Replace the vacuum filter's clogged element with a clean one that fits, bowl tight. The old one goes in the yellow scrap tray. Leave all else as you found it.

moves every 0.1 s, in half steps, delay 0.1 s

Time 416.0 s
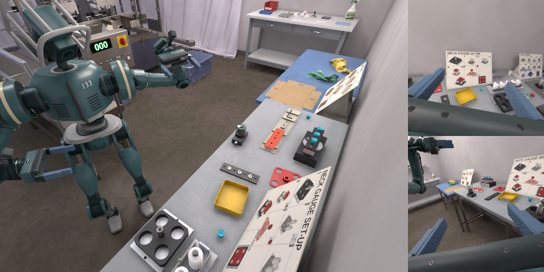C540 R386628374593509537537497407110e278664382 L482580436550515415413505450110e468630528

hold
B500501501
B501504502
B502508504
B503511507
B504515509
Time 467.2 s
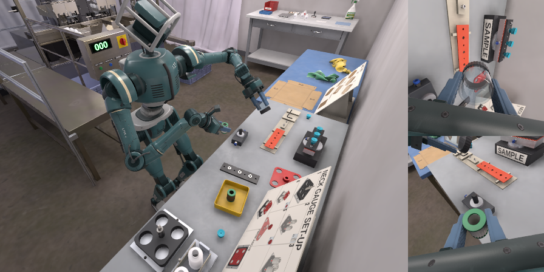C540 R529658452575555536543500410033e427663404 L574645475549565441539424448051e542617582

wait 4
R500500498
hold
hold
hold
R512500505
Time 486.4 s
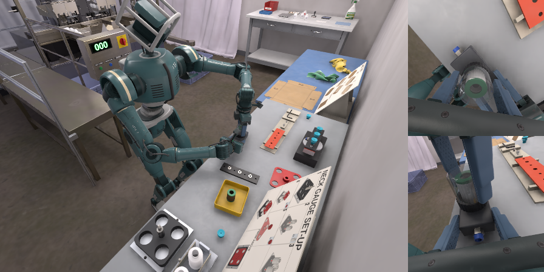C540 R545681455547540578586500449056e443661413 L546672461500600500512500401060e553622536

L500500500500500500480
hold
hold
hold
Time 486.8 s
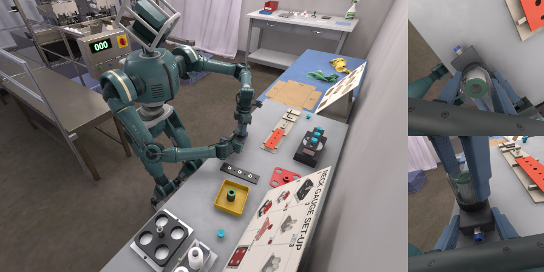C540 R545681455547540578586500449056e443661413 L546672461500600500514500401051e553622536

L500500500500508500500
L500500500500548500500
L500500500500588502500
L500500500502608501500
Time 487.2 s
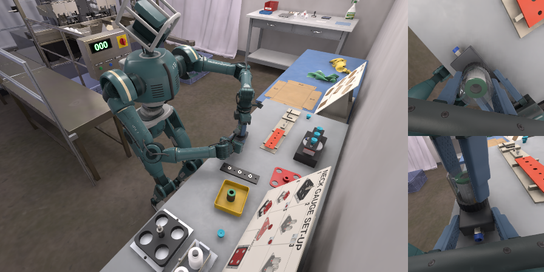C540 R545681455547540578586500449056e443661413 L546672461500600500499500400051e554622536

L500500500502612500500
L500500500500612500500
L500500500502614500500
L500500500502614500500
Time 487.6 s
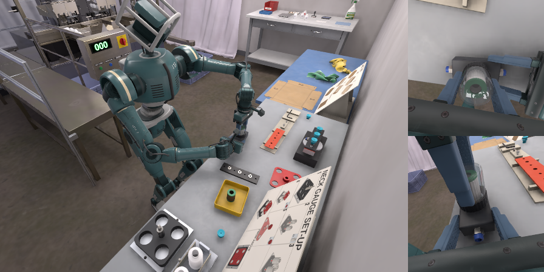C540 R545681455547540578586500449056e443661413 L546672460500600500427500432051e554621536

L500500500502612500500
L500500500502612500500e502486500
L500500500502614500500
L500500500502614500500
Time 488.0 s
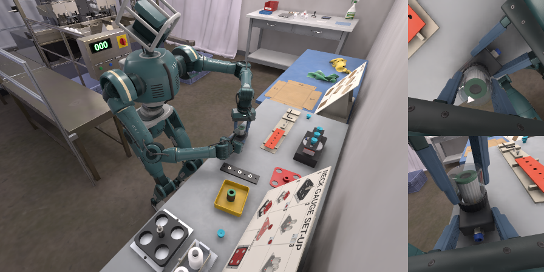C540 R545681455547540578586500449056e443661413 L546672460500600499400500508051e554619536

L500500502502612500500
L502500500502612500500
L502500500502614500500
L502500500502614500500
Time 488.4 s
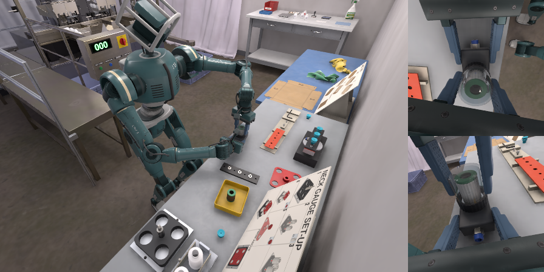C540 R545681455547540578586500448056e443661413 L546672460500600499439501580051e554618536

L500500500501614498500
L500500500501612498500
L502500500501612498500
L502500500502614500500
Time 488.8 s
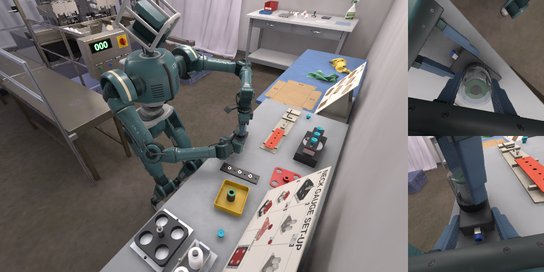C540 R545681455547540578586499448056e443661413 L546672460499600499518501598051e554617536

L502500500500612500500
L500500500500612498500
L500500500500604498500e501486496
L500500500500568498500
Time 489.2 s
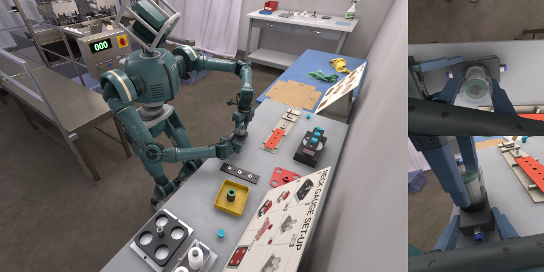C540 R545681455547540578586499448056e443661413 L546672461499600499585501553051e554617536

hold
hold
hold
L500500498500498498510
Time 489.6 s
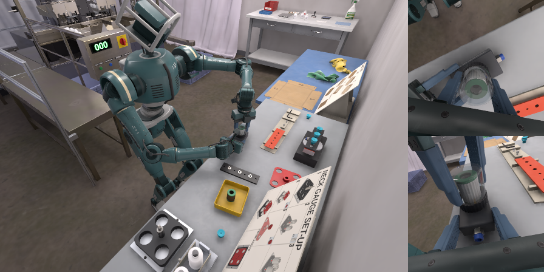C540 R545681455547541578586499448056e443661413 L546672461499600500597501525051e554615536

L500500498500490498500
L500500500500454500500
L500500502500418500500
L502500501500398498500
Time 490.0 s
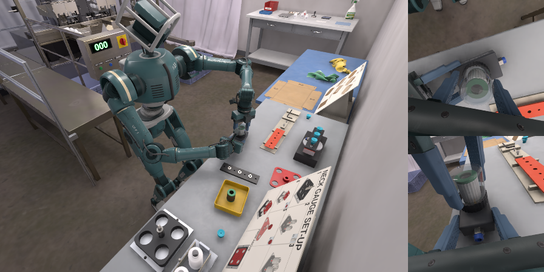C540 R545681455547541578586500449056e443661413 L546672460499600499588501547061e554615536

L500500500500390498500
L500500500500386500500
L500500500500386500500
L500500500500388500500
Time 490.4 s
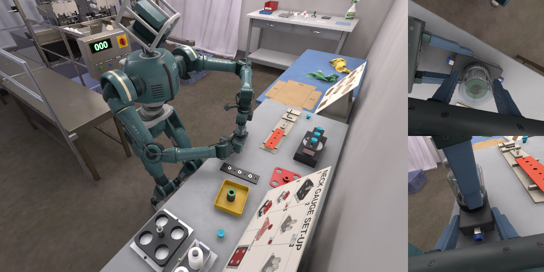C540 R545681455547541578586500449056e443661413 L546672460500600500527500596061e554617536

L500500500500388500500
L500500500500386500500
L500500500500386498500
L500500500500388498500
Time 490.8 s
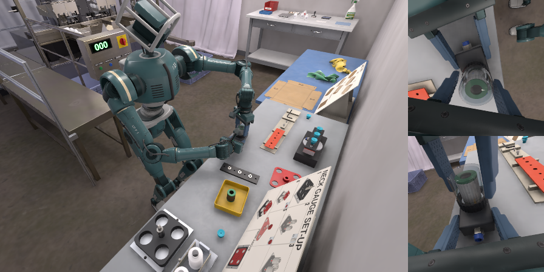C540 R545681455547541578586500449056e443661413 L546672460500600500438500578061e554618535

L500500500500388500500
L500500500500388500500e500500500
L500500500500388498500
L500500500500388498500
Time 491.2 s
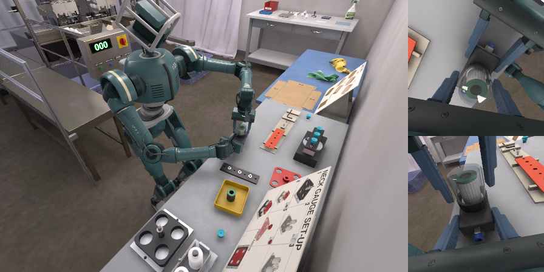C540 R545681455547541578586500449056e443661413 L546672460500600501402500517061e554619535

L498500500500386498500
L500500500500386498500
L500500500498388500500
L500500500498388500500
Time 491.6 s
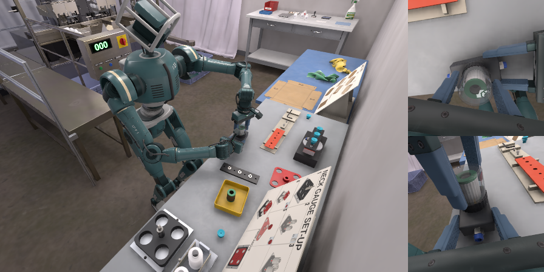C540 R545681455547541578586500449056e443661413 L546672460500600501421501438061e554620535

L500500502500388500500
L500500500500392500500
L500500500500402500500e500500498
L500500500502438500500
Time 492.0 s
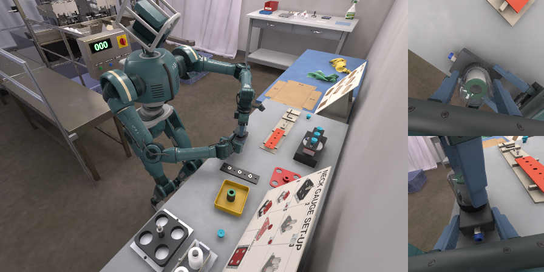C540 R545681455547541578586500449056e443661413 L546672461499600500490500401061e553622536

hold
hold
L500500500500500500480
hold
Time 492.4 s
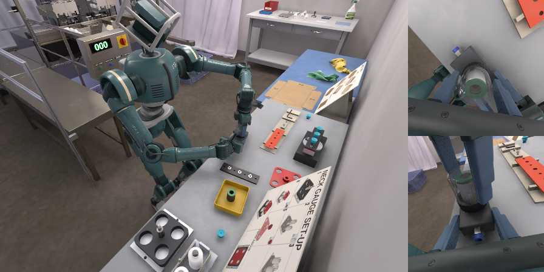C540 R545681455547541578586500449056e443661413 L546672461499600501508501400061e553622535

hold
hold
L500500500500508500500
L500500500500544500500
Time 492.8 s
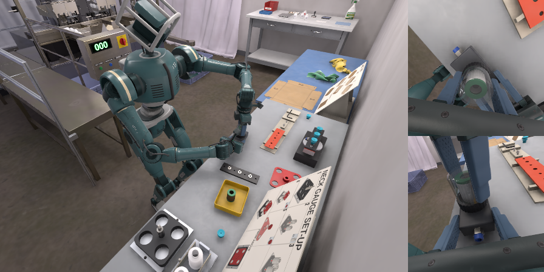C540 R545681455547541578586500449056e443661413 L546672461499600501508501400051e553622535

L500500500500584500500
L500500500500604500500
L500500500500610500500
L500500500500612500500
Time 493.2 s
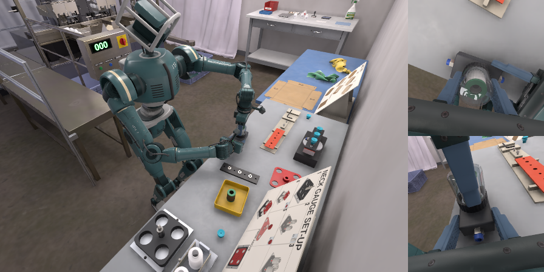C540 R545681455547541578586500449056e443661413 L546672460500600500449500414051e554621535

L500500500500612502500
L500500500500614502500
L500500500500614500500
L500500502500612500500
